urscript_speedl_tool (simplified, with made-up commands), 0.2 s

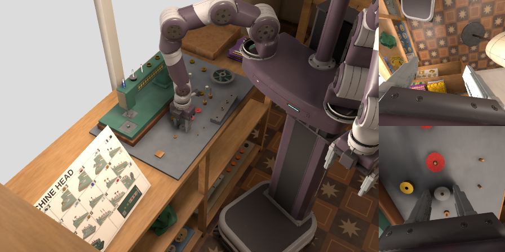R -38 1199 1116, -1 100 -1, 84 1 -54, 46. L 388 799 567, 0 100 0, 61 0 -79, 94. Base. Camera 1230, -1 73 68, 100 1 0

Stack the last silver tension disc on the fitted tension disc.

right: speedl(in_tool([0.000, 0.002, 0.000, 0.00, 0.00, 0.00]), a=5)
right: rq_move(239)
left: speedl(in_tool([0.000, 0.000, 0.000, 0.00, 0.00, 0.00]), a=5)
left: rq_move(0)
set_base([0.000, 0.000, 0.00])
